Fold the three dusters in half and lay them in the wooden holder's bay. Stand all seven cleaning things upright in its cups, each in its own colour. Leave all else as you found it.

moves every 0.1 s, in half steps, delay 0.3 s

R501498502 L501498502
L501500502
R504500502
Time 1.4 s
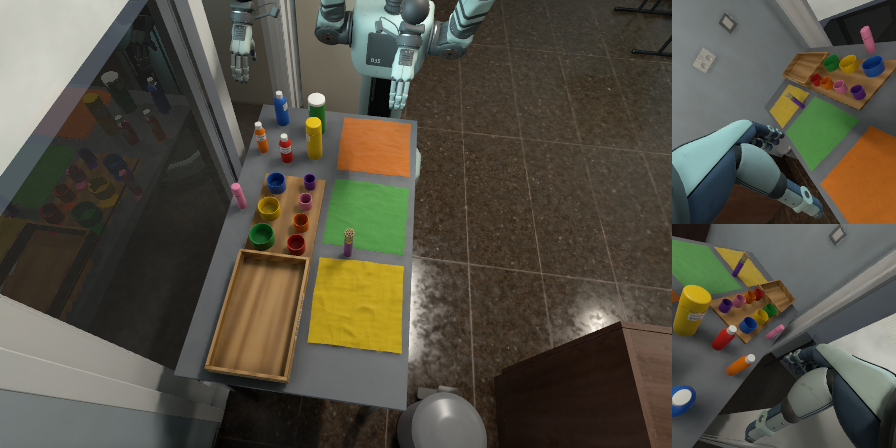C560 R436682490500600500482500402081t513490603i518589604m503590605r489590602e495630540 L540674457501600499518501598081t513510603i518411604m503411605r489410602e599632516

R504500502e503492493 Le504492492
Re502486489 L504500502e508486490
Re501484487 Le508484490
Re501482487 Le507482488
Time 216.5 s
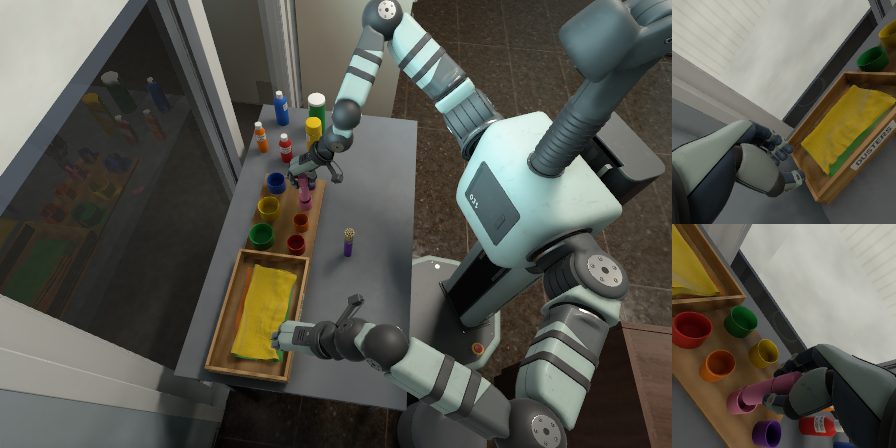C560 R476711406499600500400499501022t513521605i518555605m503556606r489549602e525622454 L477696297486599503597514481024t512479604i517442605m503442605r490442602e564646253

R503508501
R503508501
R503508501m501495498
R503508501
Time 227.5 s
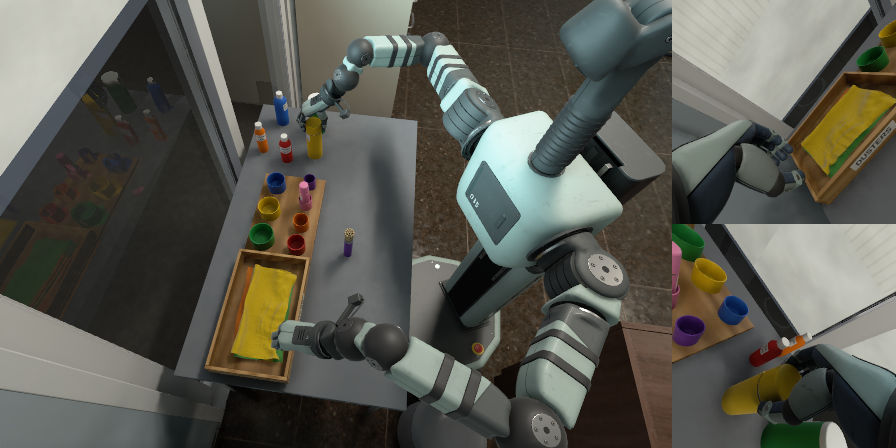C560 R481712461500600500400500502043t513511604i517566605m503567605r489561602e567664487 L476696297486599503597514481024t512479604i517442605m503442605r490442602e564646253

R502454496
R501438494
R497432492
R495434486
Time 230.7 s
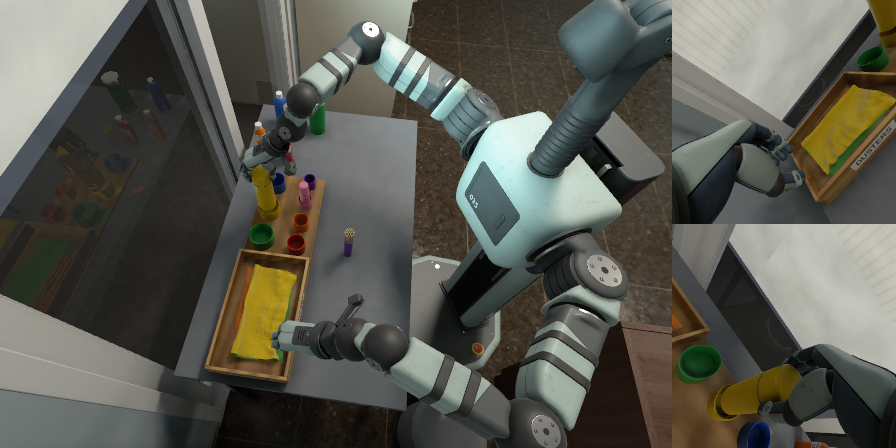C560 R449696400500600500400500501043t513511604i517566605m503567605r489560602e516633450 L476696297486599503597514481024t512479604i517442605m503442605r490442602e564646253

hold
hold
hold
hold
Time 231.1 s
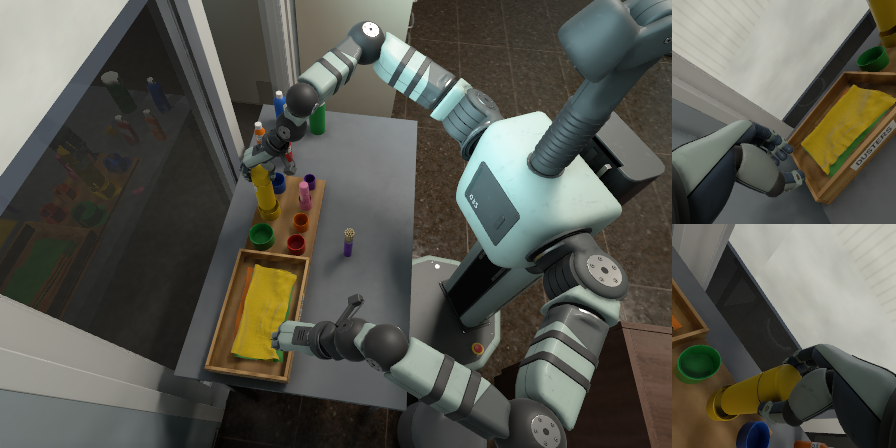C560 R449696400500600500400500501043t513511604i517566605m503567605r489560602e516633450 L476696297486599503597514481024t512479604i517442605m503442605r490442602e564646253

R504498499
R506502498
R507506500
R504506499
R503508501
R503508501
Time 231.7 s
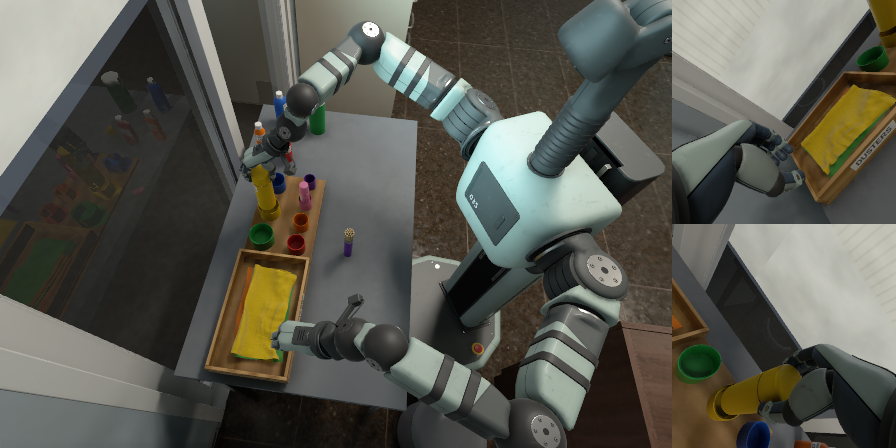C560 R449697400500600500400500501043t513511604i517566605m503567605r489560602e516634450 L476696297486599503597514480024t512479604i517442605m503442605r490442602e564646253

R503508501
R503508501
R504508499
R504508499
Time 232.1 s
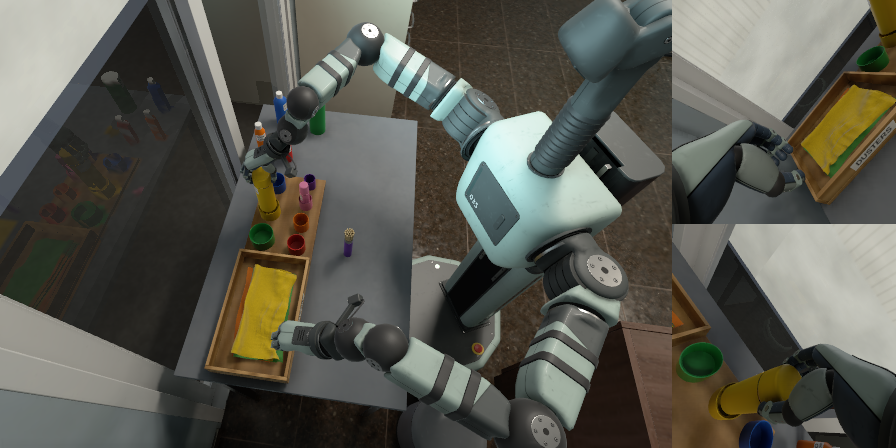C560 R449699400500600500400500501043t513511604i517566605m503567605r489560602e516635450 L476696297486599503597514480024t512479604i517442605m503442605r490442602e564646253

R502506499
R502508499
R503508501
R504508499
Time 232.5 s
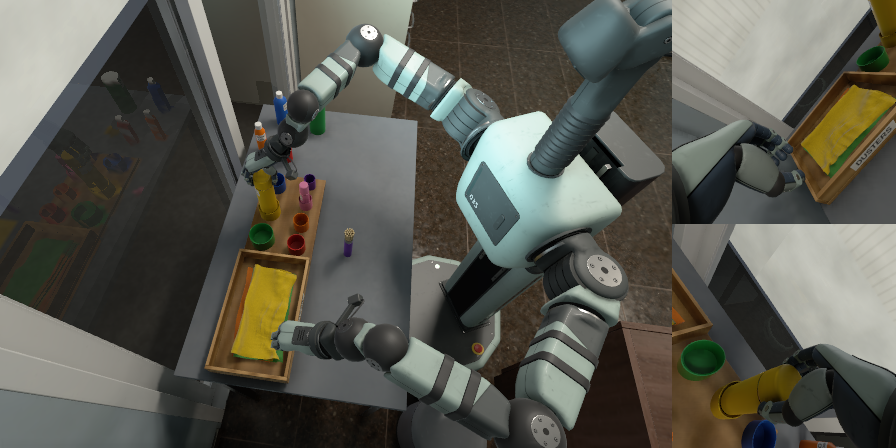C560 R450701400500600500400500501043t513511604i517566605m503567605r489560602e516635450 L476696297486599503597514480024t512479604i517442605m503442605r490442602e564646253

R504508499
R503508501
R503508501
R503508501
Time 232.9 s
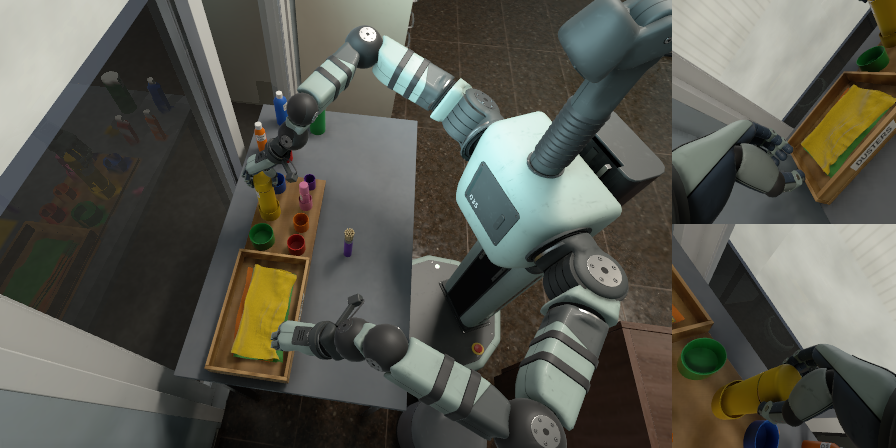C560 R450704400500600500400500501043t513511604i517566605m503567605r489560602e515636450 L476696297486599503597514481024t512479604i517442605m503442605r490442602e564646253

R502508499
R502508499
R504508499
R504506499
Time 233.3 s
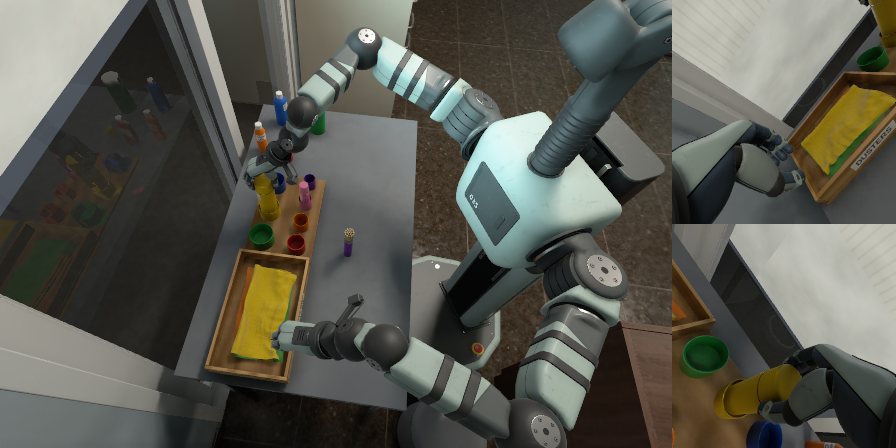C560 R450706400500600500400500501043t513511604i517566605m503567605r489560602e515637450 L476696297486599503597514481024t512479604i517442605m503442605r490442602e564646253

R503504501
R503504501
R503496501
hold
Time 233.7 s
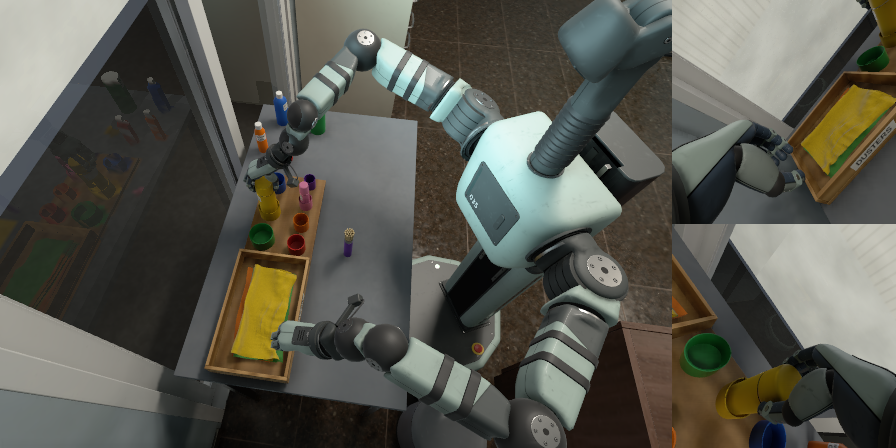C560 R450708400500600500400500501043t513511604i517566605m503567605r489560602e515638450 L476696297486599503597514481024t512479604i517442605m503442605r490442602e564646253

hold
hold
hold
hold
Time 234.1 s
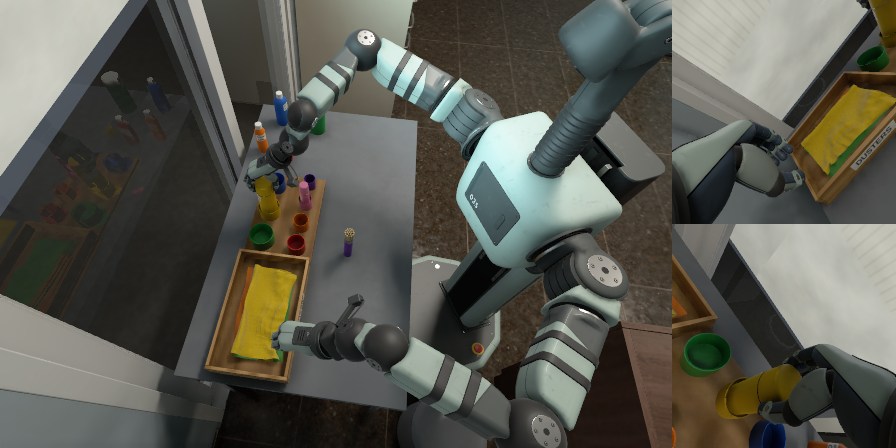C560 R449708400500600500400500501043t512511604i517566605m503567605r489560602e515638450 L476696297486599503597514481024t512479604i517442605m503442605r490442602e564646253

R502498499t500515498i500490499m500494499
Rt500504500i500498500m500499500
R504498499t500499500i500501500m500501500
Rr500501500
Ri500501500m500501500r500502500
Rt500499500m500501500r500502500
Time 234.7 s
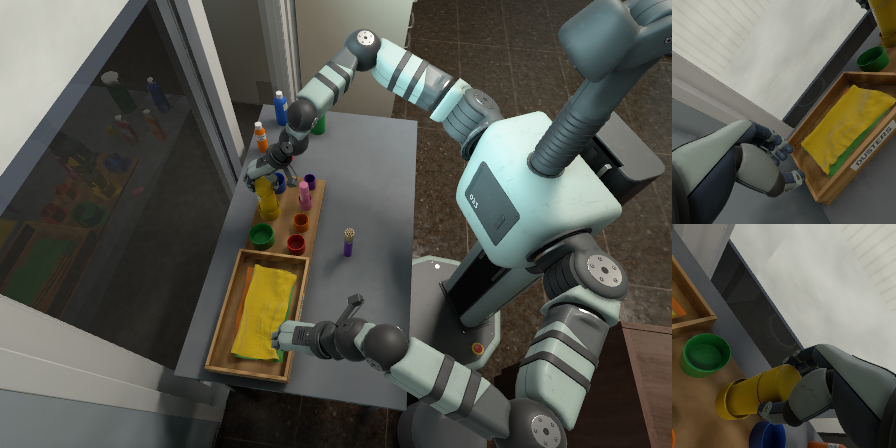C560 R449708400500600500400500501046t512509604i518567605m503568606r489560602e515638450 L476696297486599503597514480024t512479604i517442605m503442605r490442602e564646253

Rt500496500i500503500m500504500r500504500
Rt500493500i500508500m500507500r500510500
Rt500493500i500509500m500508500r500514500
Rt500496500i500505500m500505500
hold
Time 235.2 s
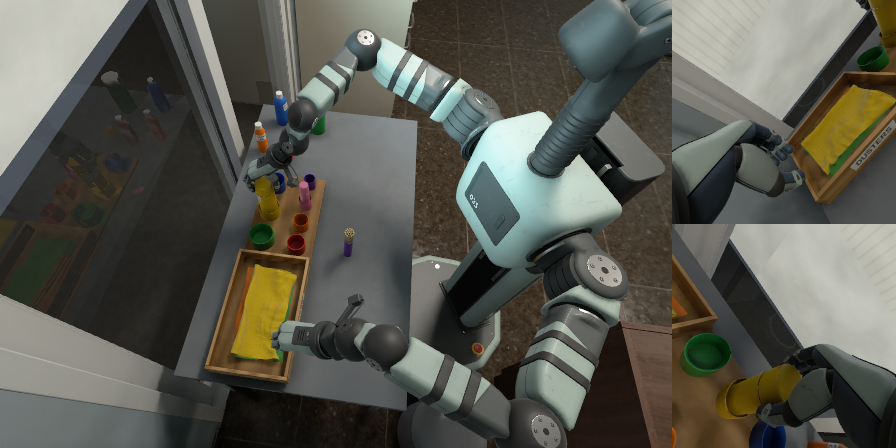C560 R450708400500600500400500501054t512505604i518572605m503572606r489566602e515638450 L476696297486599503597514481024t512479604i517442605m503442605r490442602e564646253

hold
R502494499
R502482499
R502476499
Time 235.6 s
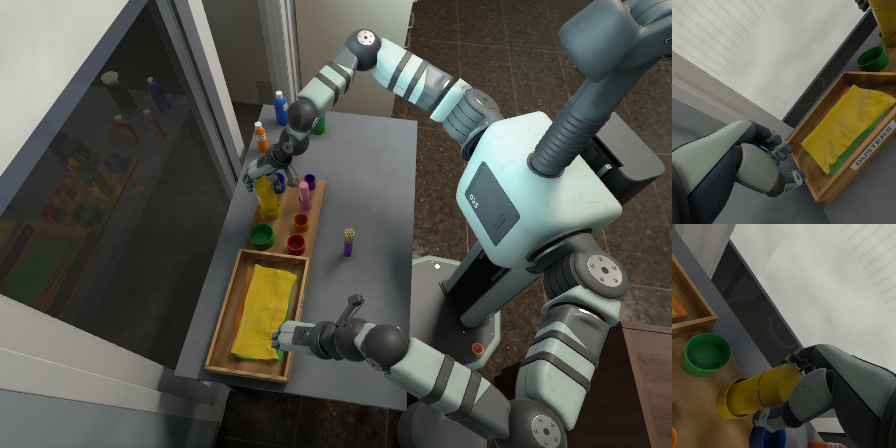C560 R450708400500600500400500501063t512501604i518577605m503577606r489577602e515638450 L477696297486599503597514481024t512479604i517442605m503442605r490442602e564646253

R502482499e502472489
Re504458481
Re505452475
Re504456473
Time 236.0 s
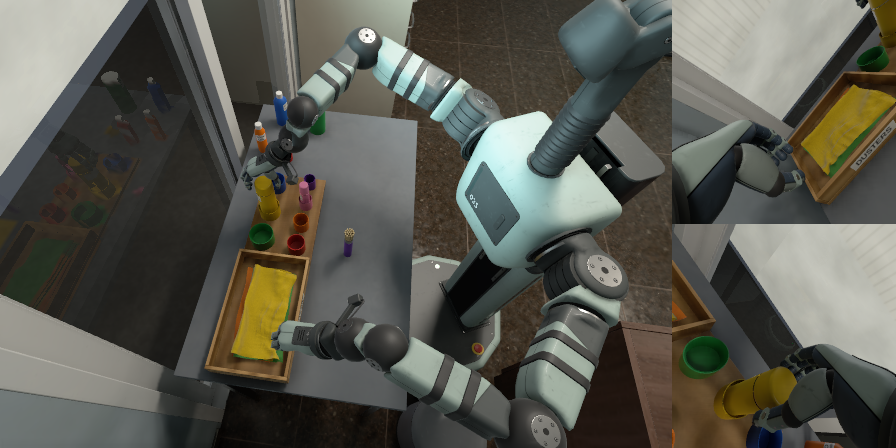C560 R449705400500600500400500501063t512501604i518577605m503577606r489577602e516635449 L477696297486599503597514480024t512479604i517442605m503442605r490442602e564646253

Re505452468
Re505454465
Re506454459
R503496501e506458455
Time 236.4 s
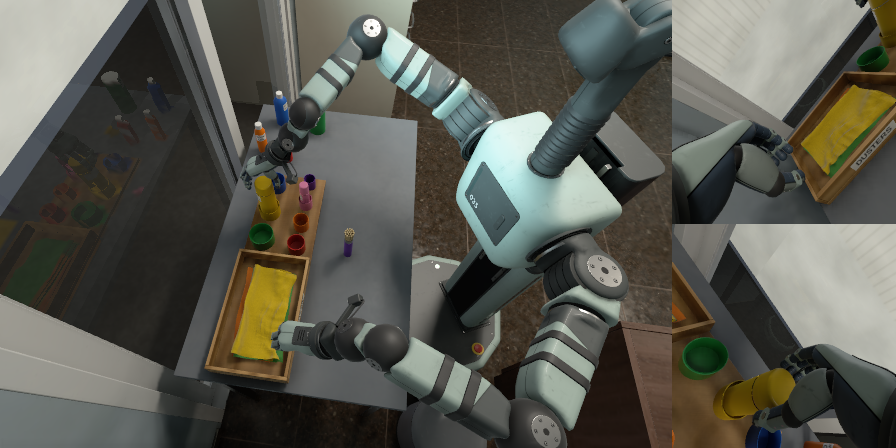C560 R449705400500600500400500501063t512501604i518577605m503577606r489577602e517625444 L476696297486599503597514481024t512479604i517442605m503442605r490442602e564646253

Re506460452
Re506462448
Re507466442
R503498501e507470439
